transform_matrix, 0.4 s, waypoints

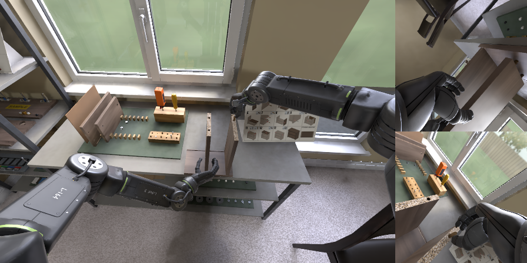R 655 -110 1066, 0 0 -100, 94 34 0, 18, tips 13 24 105, 20 55 105, 6 55 105, -8 34 55, -18 33 50. L 523 -7 907, 100 -6 5, 6 99 13, 40, tips 13 -13 104, 18 -65 106, 3 -66 105, -11 -66 102, -23 -68 91. Base. Head 4 47. Camera 135 5 1509, 68 5 -73, 7 -100 0
right matrix: -0.340 0.940 0.002 0.655 0.940 0.340 -0.002 -0.110 -0.003 0.001 -1.000 1.066; gripper: 0.018; thumb: 0.013 0.024 0.105; index: 0.020 0.055 0.105; middle: 0.006 0.055 0.105; ring: -0.008 0.034 0.055; little: -0.018 0.033 0.050
left matrix: 0.056 0.056 0.997 0.523 0.129 0.990 -0.063 -0.007 -0.990 0.132 0.049 0.907; gripper: 0.040; thumb: 0.013 -0.013 0.104; index: 0.018 -0.065 0.106; middle: 0.003 -0.066 0.105; ring: -0.011 -0.066 0.102; little: -0.023 -0.068 0.091
base: 0.000 0.000 0.000
head: 0.070 0.820

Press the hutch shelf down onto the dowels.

right matrix: -0.341 0.940 0.002 0.655 0.940 0.341 -0.002 -0.110 -0.003 0.001 -1.000 1.081; index: 0.020 0.054 0.105; little: -0.018 0.033 0.049
left matrix: 0.056 0.056 0.997 0.523 0.129 0.990 -0.063 -0.007 -0.990 0.133 0.048 0.907; middle: 0.003 -0.065 0.105; little: -0.024 -0.068 0.091
